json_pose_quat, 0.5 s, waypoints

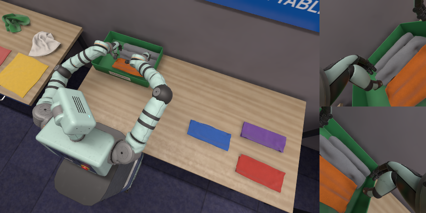R 667 -64 140, 11 1 -99, 99 -1 11, 31, tips 13 18 104, 17 61 105, 4 61 105. L 669 136 141, 10 -1 -99, -99 1 -10, 28, tips 13 -19 104, 18 -60 105, 3 -60 105. Base. Camera 85 -398 1122, 32 13 -94, 38 -93 0
{"right": {"position": [0.667, -0.064, 0.140], "rotation": [0.034, 0.709, 0.703, 0.041], "gripper": 0.031, "thumb": [0.013, 0.018, 0.104], "index": [0.017, 0.061, 0.105], "middle": [0.004, 0.061, 0.105]}, "left": {"position": [0.669, 0.136, 0.141], "rotation": [0.034, -0.704, 0.708, -0.040], "gripper": 0.028, "thumb": [0.013, -0.019, 0.104], "index": [0.018, -0.060, 0.105], "middle": [0.003, -0.060, 0.105]}, "base": [0.000, 0.000, 0.000]}

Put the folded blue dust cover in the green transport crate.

{"right": {"position": [0.570, -0.095, 0.137], "rotation": [0.025, 0.712, 0.702, 0.019], "gripper": 0.012, "thumb": [0.014, 0.026, 0.103], "index": [0.017, 0.054, 0.104], "middle": [0.004, 0.056, 0.105]}, "left": {"position": [0.573, 0.113, 0.137], "rotation": [0.027, -0.705, 0.708, -0.022], "gripper": 0.015, "thumb": [0.014, -0.030, 0.102], "index": [0.017, -0.051, 0.103], "middle": [0.003, -0.054, 0.104]}}
